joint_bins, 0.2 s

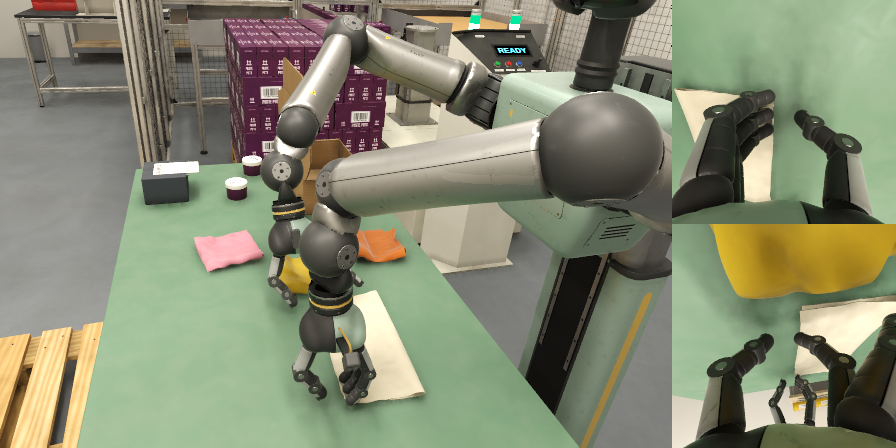R joints 113 22 -126 95 -39 30 -7, 546 -23 34, -9 38 -92, -99 2 11, 23, tips 0 -21 145, 23 102 129, 0 19 146, -23 102 129. L joints 117 25 -128 96 -67 22 -27, 547 196 30, -5 8 -100, 100 -6 -6, 23, tips 0 21 145, 23 -19 147, 0 -19 146, -23 -19 146. Torso joints 654. Base. Camera 708 689 587, -26 -84 -48, -96 27 4

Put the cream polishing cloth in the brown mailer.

132 125 130 126 123 129 133 46 128 128 128 128 128 128 128 128 128 128 128 128 130 128 128 126 128 129 126 46 128 128 128 128 128 128 128 128 128 128 128 128 128 128 128 128
